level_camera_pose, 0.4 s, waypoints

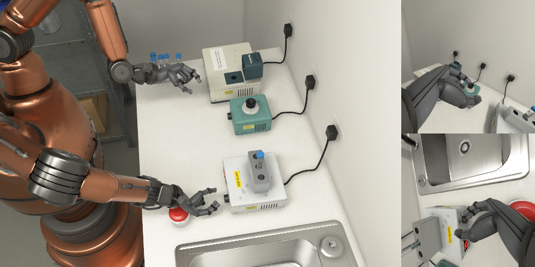R -32 1013 501, 86 17 48, 6 90 -43, 37, tips 13 15 104, 20 64 106, 5 65 105, -9 34 55. L -80 839 787, 75 45 -48, -54 -1 -84, 22, tips 12 -15 104, 12 -64 105, 5 -37 62, -8 -34 56. Camera 1118, -6 81 59, 100 7 0
R492753375586517548506590457037t500500500i500500500m500500500r500500500 L480710447575545452446499416022t500500500i500500500m500500500r500500500

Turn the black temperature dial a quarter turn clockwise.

done
